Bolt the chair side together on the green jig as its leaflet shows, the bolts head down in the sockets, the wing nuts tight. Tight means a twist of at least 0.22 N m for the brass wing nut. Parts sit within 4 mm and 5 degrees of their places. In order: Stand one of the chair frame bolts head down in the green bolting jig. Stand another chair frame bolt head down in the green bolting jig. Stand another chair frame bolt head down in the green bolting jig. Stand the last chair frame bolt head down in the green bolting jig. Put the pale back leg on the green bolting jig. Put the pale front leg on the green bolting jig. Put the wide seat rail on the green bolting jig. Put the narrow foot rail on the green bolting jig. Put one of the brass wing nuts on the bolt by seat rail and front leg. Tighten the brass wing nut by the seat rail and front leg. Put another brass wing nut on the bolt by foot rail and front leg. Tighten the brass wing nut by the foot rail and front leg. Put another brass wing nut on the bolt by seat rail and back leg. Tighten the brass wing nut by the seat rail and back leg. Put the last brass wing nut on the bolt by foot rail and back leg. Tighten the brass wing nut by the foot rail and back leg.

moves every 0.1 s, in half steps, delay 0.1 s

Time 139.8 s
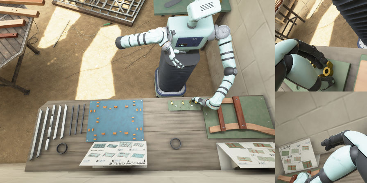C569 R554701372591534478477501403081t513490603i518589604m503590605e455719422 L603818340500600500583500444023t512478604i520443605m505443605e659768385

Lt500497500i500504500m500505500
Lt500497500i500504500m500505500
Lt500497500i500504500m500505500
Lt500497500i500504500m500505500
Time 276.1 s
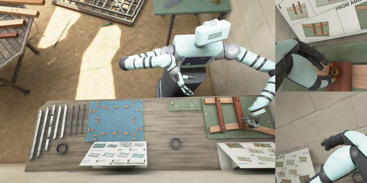C569 R562701329591535478476501403081t513490603i518589604m503590605e463719379 L682795290489599508425486564020t513477604i520445605m505445605e710731365

L497508505501412496500
L499530504501460496500
L501532502500516498500
L504516501502570500500
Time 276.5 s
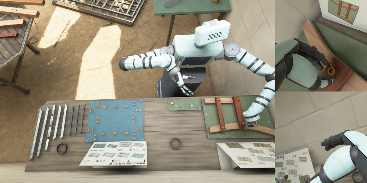C569 R561701329591534478476501403081t513490603i518589604m503590605e463719379 L682800290488599502403487522020t513477604i520445605m505445605e702730355

L502502499500602500500
L502496500500612500500
L500496500500616500500
L499496498500614502500
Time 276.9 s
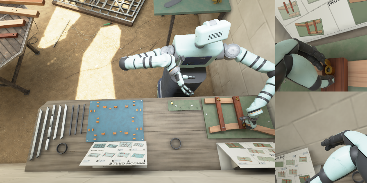C569 R562701330591535478477501403081t513490603i518589604m503590605e463719380 L682801290493599511445487582021t514478604i520444605m505445605e710733364

L499496498500614502500t499499500i500501500
L499496498500614502500
L498496500500614502500t499499500i500502500
L496496499498614501500
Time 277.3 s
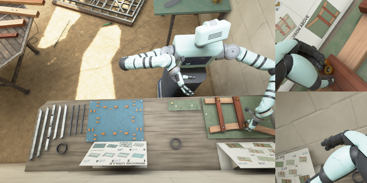C569 R562701329591535478477501403081t513490603i518589604m503590605e463719379 L682801289504599514527486595021t513477605i520443605m505445605e714735371

L494496499500612502500
L496496501500612502500
L495496503500614502500i500502500
L495496503500614502500t498499500e440522434
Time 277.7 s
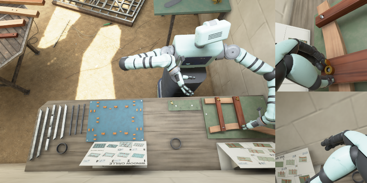C569 R562701329591535478476501403081t513490603i518589604m503590605e463719379 L682801288512599506590487541020t513477605i520444606m505445605e710743365

L495496505500612500500
L495496505500612498500i500502499
L495496505500586498500
L497494503500542498500
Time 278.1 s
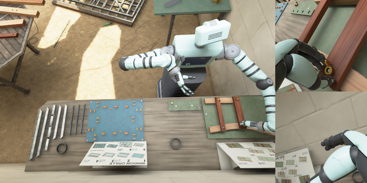C569 R562701329591535478476501403081t513490603i518589604m503590605e463719380 L681801288510599495591489461020t512478605i520445605m505445605e697747351

hold
Lt500498499
hold
hold
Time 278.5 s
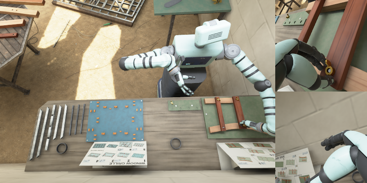C569 R562701330591535478476501403081t513490603i518589604m503590605e463719380 L681801288510599494586488451020t512477605i520445605m505445605e693747348

L501486502501452502500t500495499m500502499
L502476500503404505500t501485496i499506498m500507497
L506472501500388506500t502477492i499510497m500511496
L508474502499386506500t503475489i498512496m500512495
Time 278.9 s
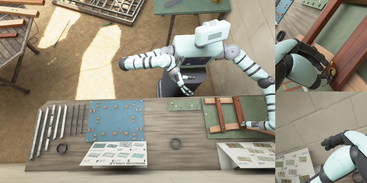C569 R562701329591534478477501403081t513490603i518589604m503590605e463719380 L681798288510599501599490495008t513469603i519448604m505448604e700746354

L506482501497386503500t499509503i501496502m500497502
L503492503497386503500i501495503
L503494503495388503500i501495502e536454554
L503496505495392503500
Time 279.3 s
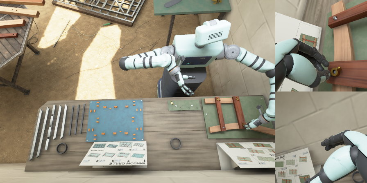C569 R562701330591535478477501403081t513490603i518589604m503590605e463719380 L682796288506600506568491573008t513470603i520448605m505449604e713741369

L500496506495396503500
L499496506495398503500
L499496506494394500500
L499496506494388499500
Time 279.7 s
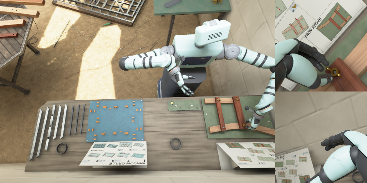C569 R562701330591535478477501403081t513490603i518589604m503590605e463719379 L682796289499600506495494600014t512474604i520447605m505448605e716733374

L499494504495388497500
L497496503497386495500
L495496503497386495500e444498428
L495496503498388493500
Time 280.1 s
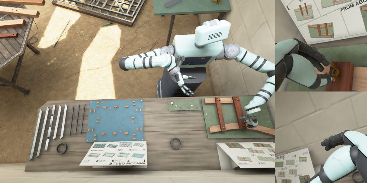C569 R562701329591535478476501403081t513490603i518589604m503590605e463719379 L682796290497600501421496561014t512474604i520447605m505448605e710734365

L497508503500422494500
L497526503
L501526502500524498500
L506510501500572500500
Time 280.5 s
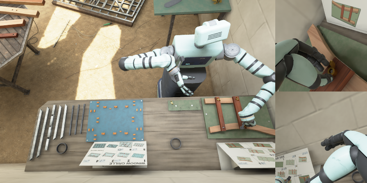C569 R561701329591534478476501403081t513490603i518589604m503590605e463719380 L681800290499600500403499524014t512474604i520447605m505448605e701734354

L504498501500598500500
L504496501498604500500
L502498500500604502500i500501500e545490561
L500498500500604502500
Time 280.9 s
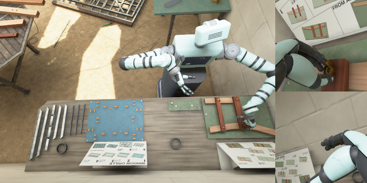C569 R562701330591534478477501403081t513490603i518589604m503590605e463719380 L682801290500600501442499582015t514475605i520446606m505448605e710736365

L500496498500602502500
L500496500500600502500i500502499
L500498500500596502500i500503499
L500496498498592501500t498499500
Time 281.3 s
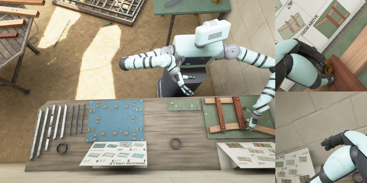C569 R562701329591535478477501403081t513490603i518589604m503590605e463719379 L682801289500600503515497599016t514475604i520445606m505448605e716734374

L499496498498592501500i501504499e495542488
L497496497500598502500
L496498499500602502500t496497499i501505499
L496498501500604502500t494497499
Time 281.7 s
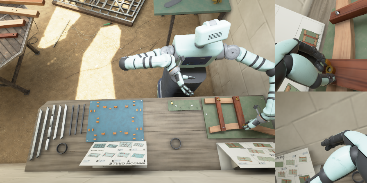C569 R562701329591535478476501403081t513490603i518589604m503590605e463719380 L682801288501600502576498565017t517476605i520445606m505448605e715741372

L493496502500600502500t492496499
L493496504500582500500t490496499i501507499
L495496505498556500500t489495499
L499496506500530498500t488494498
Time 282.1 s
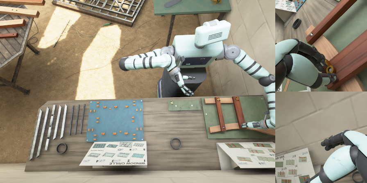C569 R562701329591535478476501403081t513490603i518589604m503590605e463719380 L681801287500600500600500505018t518477605i520446606m505448605e704748359

Lt487493497
Lt487492497i500506498
Lt486491497
L501498504500488500500t485495497i501502498m500495500
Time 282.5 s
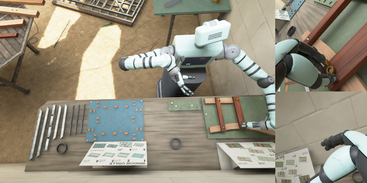C569 R562701329591535478476501403081t513490603i518589604m503590605e463719380 L681801287500600501600500497018t517477605i520446606m505448605e701749356

L502498507500448498500t484497497i502500498m500494500
L500490508500426498500t484498496i502499498
L492464506498454501500t487499497i501498499
L470448511t492499498i500498500
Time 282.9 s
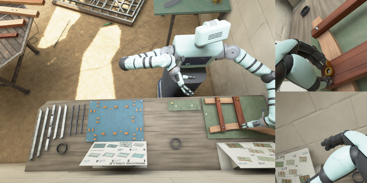C569 R562701330591535478477501403081t513490603i518589604m503590605e463719380 L681800289501600501594499533022t507478603i521444604m505442605e709747364

L427464527500502500500t499500500i500498501
L395484542t509503502i499498501
L385492550500504500500t511503502i499498501
L386494552500506502500
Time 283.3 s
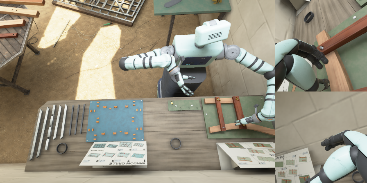C569 R562701329591535478477501403081t513490603i518589604m503590605e463719379 L664794294501600500594499534023t506478603i521442605m505442605e712743367

L386498552501506502500
L385502550501504502500
L385504550500504502500
L385506550500504500500
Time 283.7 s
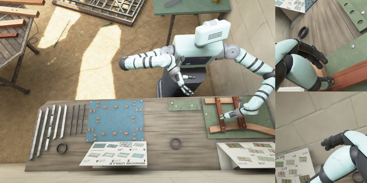C569 R562701330591535478476501403081t513490603i518589604m503590605e463719379 L639794305501600500595499530025t512479604i520441605m505442605e710744364

L385508550500506500500
L386510552
L388512553500504502500
L389512551500506502500
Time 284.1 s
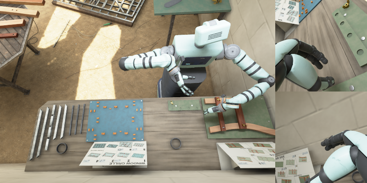C569 R562701329591535478476501403081t513490603i518589604m503590605e463719379 L613797315501600500596499527025t512479604i520441605m505442605e701747355

L387512548
L387514550500504502500
L389518551500504502500
L389522549500504500500
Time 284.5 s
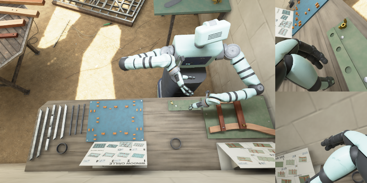C569 R562701329591535478476501403081t513490603i518589604m503590605e463719379 L587801325501600500597499524025t512479604i520441605m505442605e684752344

L391526549500504500500
L396526546500504502500
L407524541500504502500
L425518535
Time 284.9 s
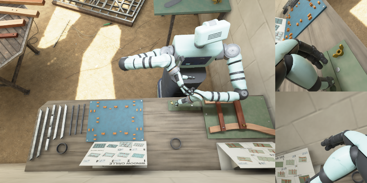C569 R561701329591534478476501403081t513490603i518589604m503590605e463719379 L563807335501600501598499521025t512479604i520441605m505442605e661758337

L449512524500502502500
L469506515
L488502505
hold
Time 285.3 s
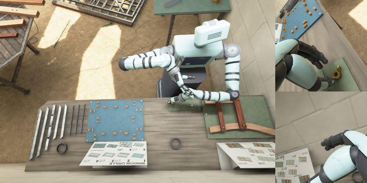C569 R561701330591534478476501403081t513490603i518589604m503590605e463719379 L552810339501600501598499519025t512479604i520441605m505442605e648762337

hold
hold
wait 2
L504498501
L506498501
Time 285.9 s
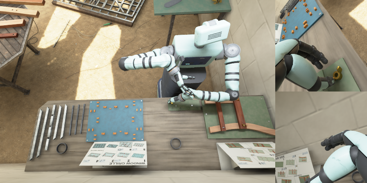C569 R561701329591534478476501403081t513490603i518589604m503590605e463719379 L552810339500600501598499519025t512479604i520441605m505442605e648762337

hold
hold
L499512504498502500500
L499524506
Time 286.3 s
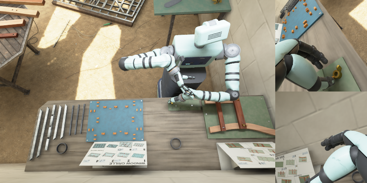C569 R561701329591534478476501403081t513490603i518589604m503590605e463719379 L552810339500600501598499519025t512479604i520441605m505442605e649762338

L501524504
L501518502
L501516502
L501516502
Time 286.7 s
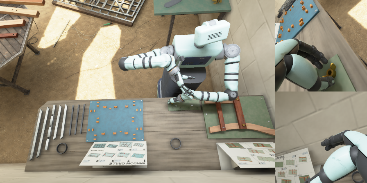C569 R561701329591534478476501403081t513490603i518589604m503590605e463719379 L552815340501600500598499518025t512479604i520441605m505442605e648765339

L501508502
hold
hold
Lt501496500i500505500m500504500
hold
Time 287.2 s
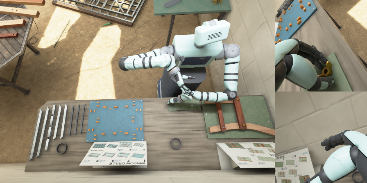C569 R561701329591534478476501403081t513490603i518589604m503590605e463719379 L552818340501600500598499518025t512479604i520441605m505442605e648767339

Li500505500m500504500
Lt500497500i500505500m500504500
Li500505500m500504500
Lt500497500i500505500m500504500
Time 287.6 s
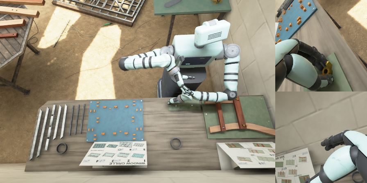C569 R561701329591534478476501403081t513490603i518589604m503590605e463719379 L552818340501600500598499518016t513475604i520447605m505446605e648767339

Li500506500m500504500
Lt500499500i500504500m500504500
Lt500502500i500500499m500504500
Lm500505500
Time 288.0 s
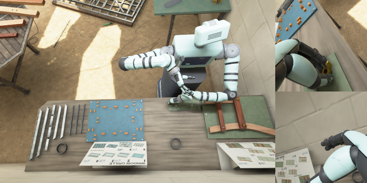C569 R561701330591534478476501403081t513490603i518589604m503590605e463719379 L552818340501600500598499518010t513474604i520452606m505451605e648767339

Lt500497499i499504499m500500499
Lt501492498i499506499m500500499
Lt500494499i499505499m500499499
Li500503499
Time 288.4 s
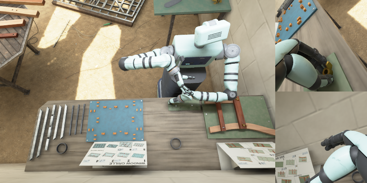C569 R561701329591534478476501403081t513490603i518589604m503590605e463719379 L552818340501600500598499518010t513475604i520453605m505452605e648767339

hold
Lt501495499m500501500
hold
L501492502
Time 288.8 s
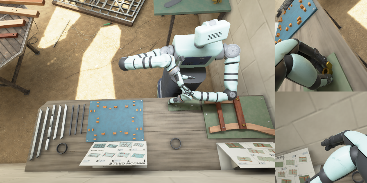C569 R561701329591534478476501403081t513490603i518589604m503590605e463719379 L552818340501600500598499518009t512474604i521453605m505452605e648767339

L501482502i499504499
L506464500
L514442495
L535436482500480500500
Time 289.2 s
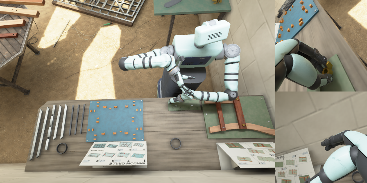C569 R561701329591534478477501403081t513490603i518589604m503590605e463719379 L552814339501600500598499518009t512474604i521453606m505452605e648765338

L568446459500450500500
L592458447500432500500t502494499m500502499
L601466441500428500500t502493499i498505499
L602472439500428500500m500503499
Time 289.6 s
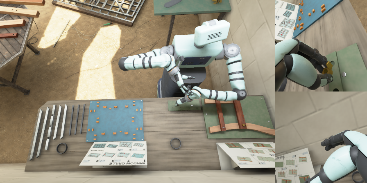C569 R561701329591534478477501403081t513490603i518589604m503590605e463719379 L565803332500600500587500548009t512474604i521453606m505452605e660757337

L602478439500428500500i498506498
L602480439500428500500m500502499
L602482439499428498500
L604484439499428498500
